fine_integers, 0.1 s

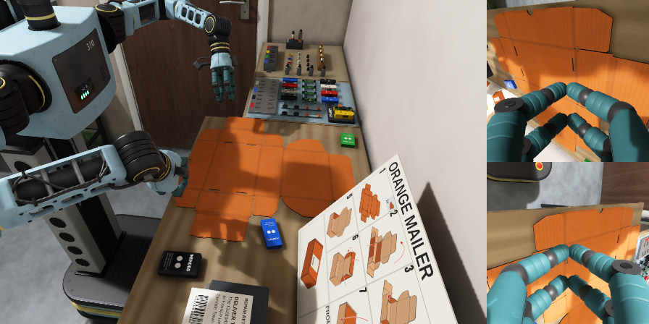R 386 -185 121, 0 60 -80, 0 80 60, 0, tips 19 -5 130, 19 8 131, -19 7 130, -19 -7 130. L 431 190 126, 19 -59 -78, 8 80 -59, 0, tips 19 5 130, 19 -8 131, -19 -7 131, -19 6 131. Base. Camera 613 -686 634, -11 74 -66, 99 14 0
38560,-18483,12059,53,29795,9937,0,1858,-509,13024,1857,796,13054,-1857,656,13030,-1857,-658,13031,43147,18996,12588,211,27842,-9225,0,1857,524,13029,1857,-805,13060,-1857,-693,13058,-1857,612,13063,0,0,0

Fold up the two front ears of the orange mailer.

38567,-18499,12052,54,29793,9938,0,1858,-386,12972,1857,504,12879,-1857,343,12891,-1857,-342,12890,39116,19718,12057,74,29641,-9915,39,1857,366,12956,1857,-507,12870,-1857,-368,12860,-1857,312,12859,14,-12,0
